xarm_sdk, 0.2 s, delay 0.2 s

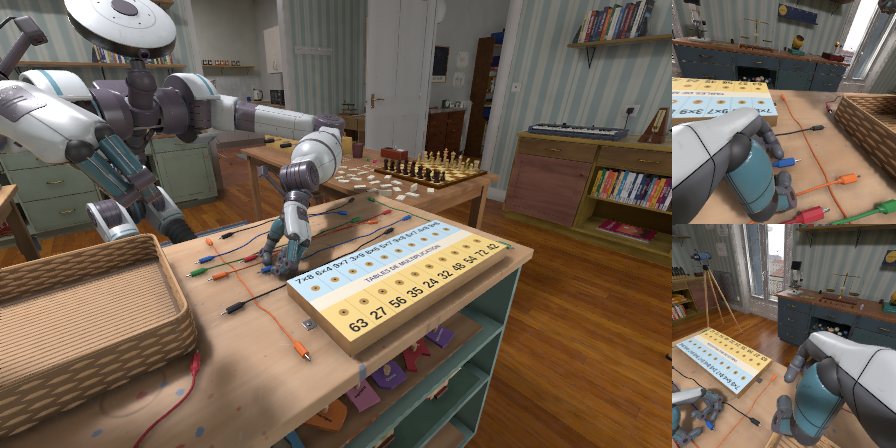R 762 -307 242, 0 48 -88, 100 -1 0, 11, tips 24 36 133, 26 81 135, 8 54 93. L 734 -86 0, -21 -60 -77, -95 30 2, 11, tips 25 -36 133, 26 -80 135, 9 -55 93. Camera 1193 -467 372, -53 74 -41, 82 58 -2
right.set_servo_cartesian([762.3, -307.0, 242.5, -180.0, -28.9, 89.7])
right.set_gripper_position(79)
right.move_thumb(24.3, 36.1, 133.2)
right.move_index(26.2, 80.7, 134.9)
right.move_middle(8.4, 54.4, 93.1)
left.set_servo_cartesian([734.1, -85.5, 0.1, 178.6, -39.6, -106.8])
left.set_gripper_position(80)
left.move_thumb(24.6, -35.8, 132.9)
left.move_index(26.0, -80.2, 135.4)
left.move_middle(8.5, -54.6, 93.1)

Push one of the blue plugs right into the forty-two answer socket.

right.set_servo_cartesian([762.4, -307.2, 242.4, -180.0, -28.9, 89.7])
right.set_gripper_position(78)
right.move_thumb(23.8, 36.4, 132.9)
right.move_index(26.4, 80.3, 134.6)
right.move_middle(8.4, 54.4, 93.2)
left.set_servo_cartesian([733.8, -85.8, -0.4, 178.5, -39.7, -106.8])
left.set_gripper_position(20)
left.move_thumb(24.1, -40.2, 132.9)
left.move_index(27.0, -72.2, 135.4)
left.move_middle(8.7, -54.7, 93.4)
